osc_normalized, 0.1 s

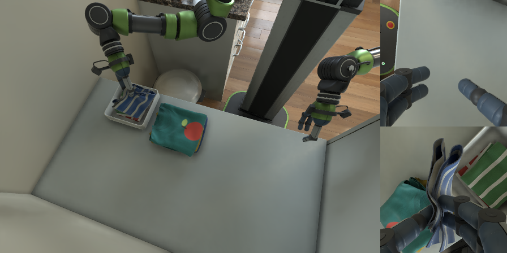R 457 -498 214, 27 13 -95, -51 -82 -26, 0, tips 0 -13 144, 12 2 146, -12 3 147. L 312 132 133, 27 7 -96, 93 23 28, 33, tips 0 26 145, 12 -24 146, -12 -25 147. Base. Camera 701 -104 831, -32 -20 -93, -43 90 -5

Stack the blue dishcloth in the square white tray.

[-0.004, -0.012, -0.013, 0.000, 0.000, 0.000, 1.00, 0.000, 0.000, 0.000, 0.000, 0.000, 0.000, 0.000, 0.000, 0.000, 0.000, 0.000, 0.000, 0.000, 0.000, 0.000, 0.48, 0.000, 0.000, 0.000, 0.000, 0.000, 0.000, 0.000, 0.000, 0.000, 0.000, 0.000, 0.000]
